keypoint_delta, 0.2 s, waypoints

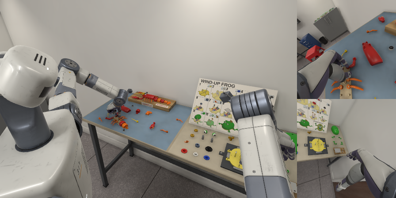R 313 396 362, 0 100 0, 96 0 29, 96, tips 15 -12 123, 21 106 124, 4 106 125, -13 107 122, -28 104 102. L -241 658 1004, 8 99 15, 83 1 -55, 5, tips 15 -32 125, 16 -60 125, 6 -44 74, -10 -40 66, -22 -39 60. Base. Camera 685, -2 48 88, 100 3 0

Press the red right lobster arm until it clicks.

R500500502501501500501501500 L501509501504500495497500500t500500500i500498501m500500500r500500499l501500500 B500500500
